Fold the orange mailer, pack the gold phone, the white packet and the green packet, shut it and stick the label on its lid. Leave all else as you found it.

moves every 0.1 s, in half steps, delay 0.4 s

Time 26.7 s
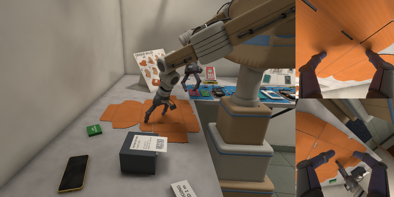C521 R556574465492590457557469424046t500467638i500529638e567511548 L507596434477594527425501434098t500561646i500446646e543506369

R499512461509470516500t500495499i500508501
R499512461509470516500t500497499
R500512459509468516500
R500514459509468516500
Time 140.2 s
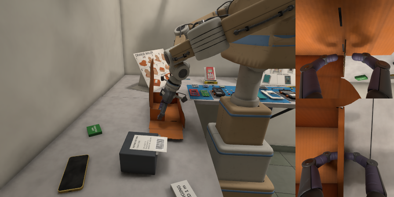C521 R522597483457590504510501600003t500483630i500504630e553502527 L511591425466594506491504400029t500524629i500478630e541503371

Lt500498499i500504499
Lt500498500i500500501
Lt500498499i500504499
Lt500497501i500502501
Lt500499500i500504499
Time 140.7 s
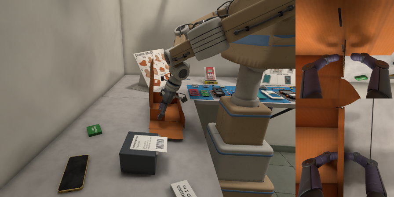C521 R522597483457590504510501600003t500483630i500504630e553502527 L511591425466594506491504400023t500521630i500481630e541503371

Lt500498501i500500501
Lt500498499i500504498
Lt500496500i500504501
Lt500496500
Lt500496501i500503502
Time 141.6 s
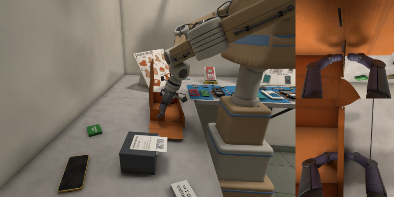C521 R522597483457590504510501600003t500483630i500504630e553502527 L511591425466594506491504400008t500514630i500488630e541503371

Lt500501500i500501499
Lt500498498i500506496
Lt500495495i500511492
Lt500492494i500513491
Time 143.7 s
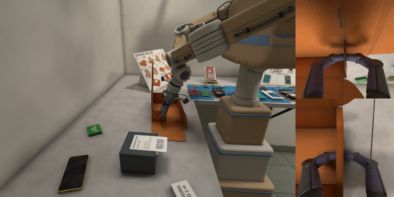C521 R522598483454589502507501600004t500483629i500504629e554503528 L513593426466594506491504400000t500509629i500495630e542505372

R506520503508502534500i500490494
R506524501507502528500i500491494
R500498500500500500500
hold
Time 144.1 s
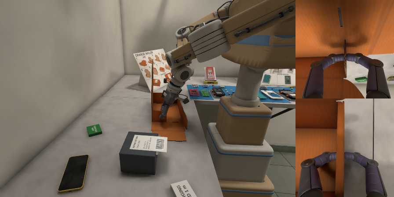C521 R521600483443582504507499600004t500483627i500504630e555506526 L513593426466594506491504400000t500509629i500495630e542505372

hold
R505498497504502513500
hold
L502498498
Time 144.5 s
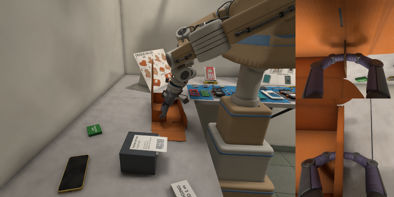C521 R521599483441580503506500600004t500482629i500503630e555506527 L513593426466594507491504400000t500509629i500495630e542505372

Rt500506498
R507502497504502503500
R513504494508504500500t500505498i500492495
R513502496512506492500t500502499i500497498
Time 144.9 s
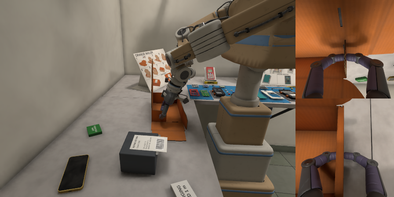C521 R520599484438579504506500600004t500483629i500504630e555506526 L512593426466594506491504400000t500509629i500495630e542505372

R507498497511506484500t500499500i500501500
R502494500511506484500t500497500i500503500
R502490500513506484500t500495500i500505500
R502486500512506488500t500489500i500517500
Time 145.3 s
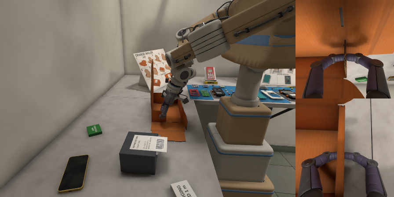C521 R522599483441580507507497600004t500482629i500503630e556508526 L512593426466594506491504400000t500509629i500495630e542505372

R504484499510506490500t500490500i500519499
R504488501507504493500t500492501i500513500
Ri500504500
Rt500500501
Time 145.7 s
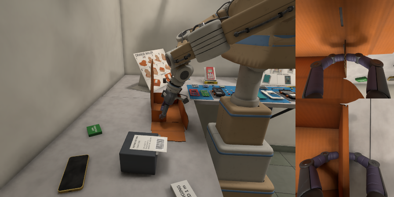C521 R522598483451586515510488599013t500478630i500508630e557511522 L512593426466594507491504400000t500509629i500495630e542505372

Rt500502500
hold
Rt500504499
Rt500504499
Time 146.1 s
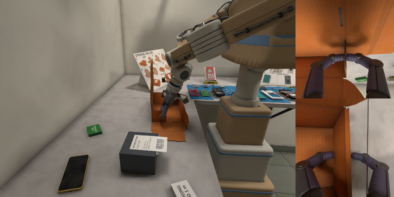C521 R522597483455587520511484598038t500468631i500522630e556511517 L512593426466594507491504400000t500509629i500495630e542505372

Rt500504499
Rt500504499
Rt500504499
hold
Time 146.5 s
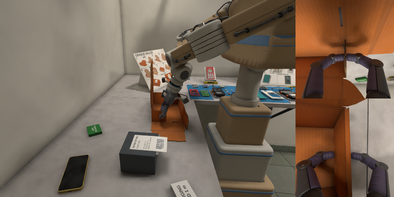C521 R522597483455587520511484598035t500469631i500521630e556511517 L512593426466594507491504400000t500509629i500495630e542505372

hold
hold
R503498496492498500500
R503502494482494501500
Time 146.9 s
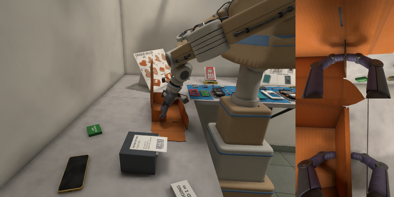C521 R522597483455587520511483598032t500472630i500521630e556511517 L512593426466594507491504400000t500509629i500495630e542505372

R501504494475494501500
R501504494477496502500t500501500
R501500494486496501500
hold
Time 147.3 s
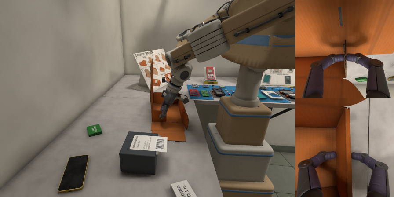C521 R522597482454588516510487599031t500474630i500521630e556511518 L512593426466594507491504400000t500509629i500495630e542505372

Rt500500501
Rt500501500i500495500
hold
hold
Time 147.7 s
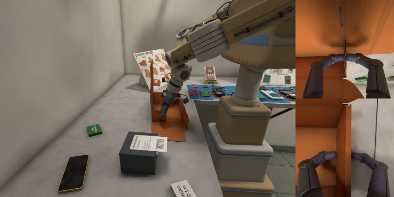C521 R522598481454589503507500600030t500474630i500521630e557509528 L512593426466594506491504400000t500509629i500495630e542505372

Ri500495500
Ri500495500
hold
Rt500502500i500499500
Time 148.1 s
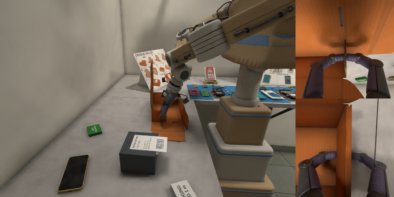C521 R522598481454589503507500600026t500474630i500517630e557509529 L512593426466594506491504400000t500509629i500495630e542505372

Rt500508498i500492496
Rt500514494i500484490
Rt500516492i500478485
Rt500511494i500482488
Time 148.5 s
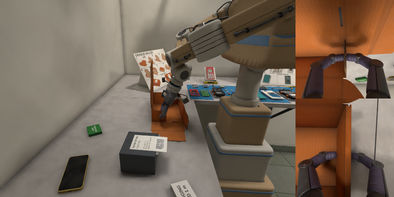C521 R522598481454589503507500600022t500475630i500514631e557509529 L512593426466594506491504400000t500509629i500495630e542505372

Rt500510496i500483491
Rt500511496
Rt500512495i500481489
Rt500513493i500480487
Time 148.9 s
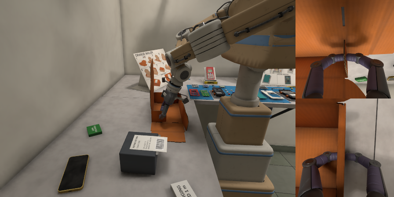C521 R522598481454589503507500600005t500485627i500507626e557509529 L512593426466594506491503400000t500510629i500495630e542504371

Rt500513493i500479486
hold
hold
hold
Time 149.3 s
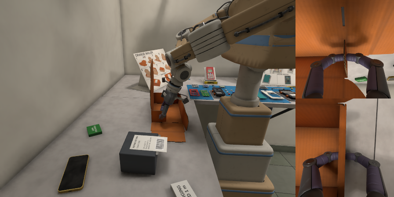C521 R522599481454589503507500600004t500486629i500507629e557509529 L512593426466594506491504400000t500510629i500495630e542505371

Lt500494497i500509495
Lt500498499i500503498
Lt500501500i500499500
Lt500503500i500497500
R502496498 Lt500505500i500495500
Lt500512501i500487500
Lt500508501
Lt500504501i500492501
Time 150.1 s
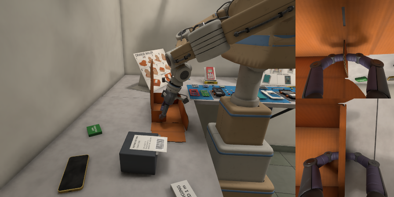C521 R522598481454589503507500600004t500486629i500506630e557509528 L512593426466594506491504400000t500510629i500494630e542505372

Lt500499500
hold
Lt500504500i500495500
L503496496t500515503i500483504
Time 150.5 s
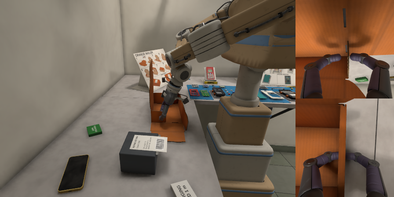C521 R522598481454589503507500600004t500486630i500506630e557509528 L512593426466594506491504400021t500520630i500483630e542505372

L505494495t500519511i500473516
L505480495t500531515i500468515
L507462497t500524512
L513442496i500488502
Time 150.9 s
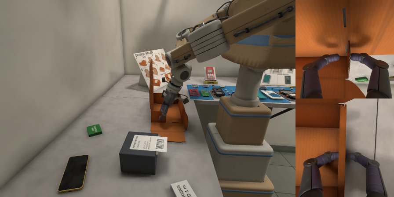C521 R522598481454589503507500600004t500486630i500506630e557509528 L512593426466594506491504400025t500521630i500479631e542505372

L519432497t500495501i500504500e484460497
L522448502502506498500t500502500i500498500e487464493
L525472509505512497500t500504499
L524488513507514495500t500507500
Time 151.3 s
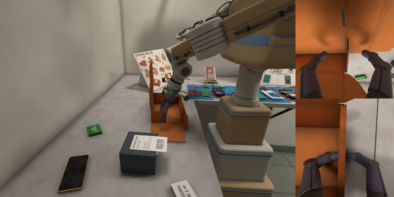C521 R522598481454589503507500600004t500486630i500506630e557509528 L513588425466594507491504400090t500553646i500447646e541503370

L524488513507516495500
L524488513507516495500
L524488515509516498500i500499500
Rt500514491 L524490513509516498500
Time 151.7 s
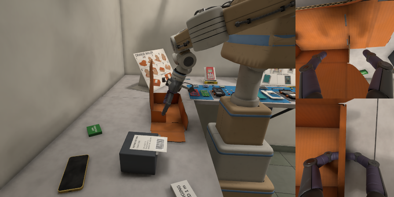C521 R522598481454589503507500600004t500486630i500506630e557509528 L518579426467594511485507401093t500556646i500445647e539497368

L524490513509516496500
L524488513507514495500
L524488513507514495500
L524488515509516496500
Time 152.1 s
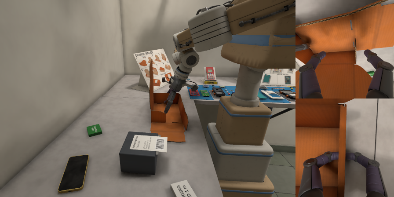C521 R522598481454589503507500600004t500486630i500506630e557509528 L523577429471594520474513404096t500557646i500444647e539497364

L524488515509516498500
L524490513509516498500
L524490513507516495500
L522490512507516495500
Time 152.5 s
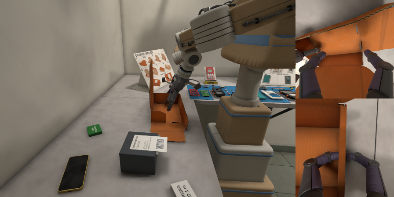C521 R522598481454589503507500600004t500486630i500506630e557509528 L527575433477593528464519409097t500557646i500444647e540497361

L524488515509516496500
L524488515509514496500
L522490512507514497500
L522490512507514497500
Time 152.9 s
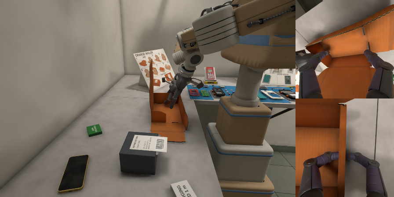C521 R522598481454589503507500600004t500486630i500506630e557509528 L532573436484592536454525415097t500557646i500444647e541498358

L518490512507512497500
L515492509505510497500
L511494506502506498500
L507496503502504498500
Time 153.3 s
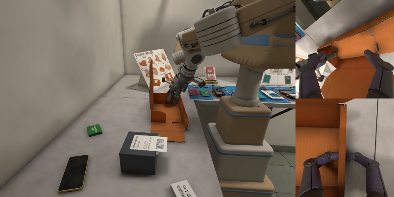C521 R522598481454589503507500600004t500486630i500506630e557509528 L537571439490590542446531422097t500557646i500444647e541498356

hold
hold
L500530498
L500562500
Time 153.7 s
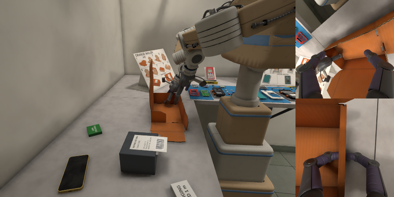C521 R522598481454589503507500600004t500486630i500506630e557509528 L539570441494589546442534426097t500557646i500444647e542498356

L500574500
L500570500e517536505
L503566496e515532505
L505558497500496502500e515530505
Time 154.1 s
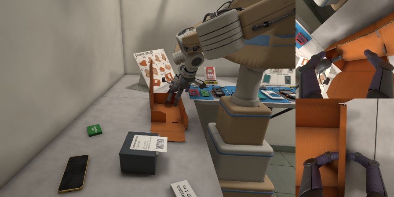C521 R522598481454589503507500600004t500486630i500506630e557509528 L539575440495589546442535427097t500557646i500444647e542500355

L502534500498486500500
L497516506497478493500
L496514509498474489500
L496514509498474489500t500504500
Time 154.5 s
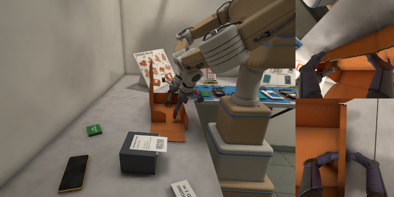C521 R522599481454589503507500600004t500486630i500506630e557509528 L539590440495589546442535427097t500557646i500444647e546508356

L497512507502476488500
L495512505504478489500t500505501
R505502497499502504500 L499512504504484491500t500505501i500501501
R509508494500502508500 Lt500506501
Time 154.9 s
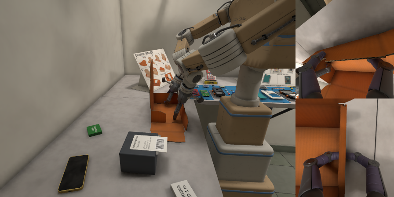C521 R522598481453588504507500600004t500486630i500506630e557509528 L537591442489591541453532417095t500554646i500443646e547511360

R509514494502502513500 Li500502501
R509518494503502515500 Lt500507500
R509518494505500517500
R509518496505500517500 Lt500507500
